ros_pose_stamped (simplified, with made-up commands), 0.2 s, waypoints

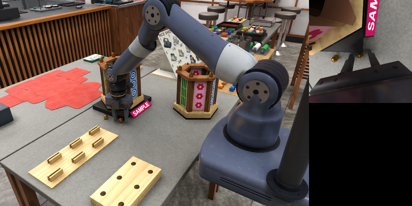R 613 -33 18, 0 -1 -100, -94 -33 1, 42. Base. Camera -20 666 628, 47 -73 -49, -84 -54 -1
pose: {position: {x: 0.6131, y: -0.0332, z: 0.0180}, orientation: {x: 0.815, y: -0.580, z: 0.001, w: 0.004}}
gripper: {position: 0.0420}
base: {forward: 0.0000, left: 0.0000, turn_left: 0.000}

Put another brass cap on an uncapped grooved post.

pose: {position: {x: 0.6133, y: -0.0333, z: 0.0185}, orientation: {x: 0.813, y: -0.582, z: 0.001, w: 0.004}}
